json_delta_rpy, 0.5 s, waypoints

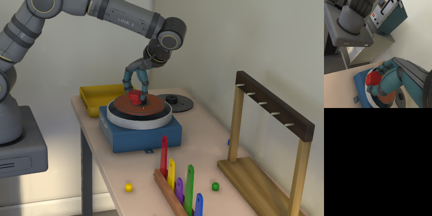R 416 -96 197, 0 1 -100, -42 91 0, 36, tips 13 15 104, 17 64 105, 4 63 105. Base. Camera -46 -1359 742, 36 84 -40, 93 -37 5

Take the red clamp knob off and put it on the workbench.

{"arm": {"position": {"x": -24.4, "y": -51.1, "z": -44.1}, "rotation": {"roll": -0.4, "pitch": 0.1, "yaw": -23.1}, "grip": 0.26, "thumb": {"thumb_x": 0.0, "thumb_y": 18.0, "thumb_z": -4.0}, "index": {"index_x": -0.6, "index_y": -11.7, "index_z": -2.1}, "middle": {"middle_x": -0.2, "middle_y": -6.2, "middle_z": -1.1}}}
